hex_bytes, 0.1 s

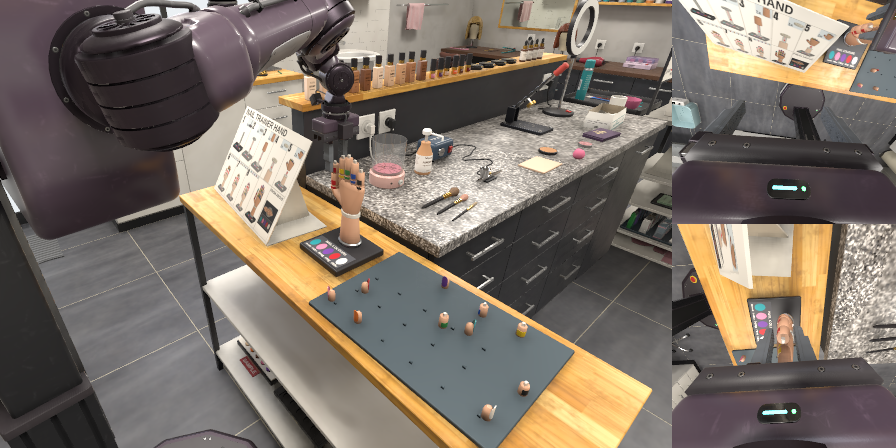R 1 378 937, 0 100 -1, 76 0 65, 29. L -242 160 979, 0 100 0, 71 0 -71, 110. Base. Camera 1437, 0 51 86, 100 -1 0

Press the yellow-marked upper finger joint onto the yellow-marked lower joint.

7E580373F7FE7FD7F1BC47FE7FA800800800800000800800800
